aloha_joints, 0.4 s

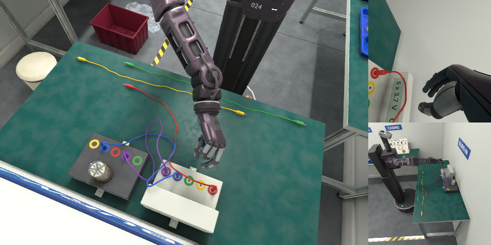R joints 105 31 -126 88 13 -31 60, 691 -107 193, 69 -26 -68, 58 76 29, 17, tips 12 25 105, 20 54 105, 6 54 105, -8 34 55, -18 33 50. Torso joints 639. Base. Camera 857 -144 713, -44 -5 -90, -23 97 6
[1.834, 0.534, -2.200, 1.528, 0.232, -0.544, 1.049, 0.21, 0.012, 0.025, 0.105, 0.020, 0.054, 0.105, 0.006, 0.054, 0.105, -0.008, 0.034, 0.055, -0.018, 0.033, 0.050, 0.639, 0.000, 0.000, 0.000]

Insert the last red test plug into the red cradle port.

[1.839, 0.525, -2.201, 1.535, 0.239, -0.556, 1.047, 0.21, 0.012, 0.024, 0.105, 0.020, 0.054, 0.106, 0.006, 0.055, 0.105, -0.008, 0.034, 0.055, -0.018, 0.033, 0.049, 0.639, 0.012, -0.042, 0.000]
